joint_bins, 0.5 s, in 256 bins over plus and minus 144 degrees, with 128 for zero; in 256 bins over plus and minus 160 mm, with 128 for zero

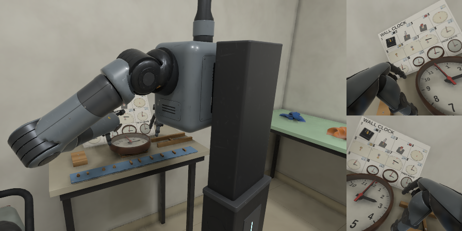R joints 11 53 -57 133 -9 -79 102, 460 -125 97, 20 21 -96, 91 -39 10, 52, tips 18 -2 124, 27 90 127, 6 44 75, -13 41 66. L joints 16 58 -50 125 9 -54 74, 520 130 98, 13 -21 -97, -99 5 -14, 51, tips 19 0 124, 27 -90 127, 6 -43 74, -13 -40 67. Torso joints 748. Base. Camera -387 534 483, 70 -66 -27, -68 -73 1

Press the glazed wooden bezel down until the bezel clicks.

120 136 128 135 113 129 133 131 128 130 128 128 128 128 128 128 128 128 128 128 116 134 135 133 109 134 134 130 126 126 127 128 128 127 128 128 128 128 128 128 128 128 128 128
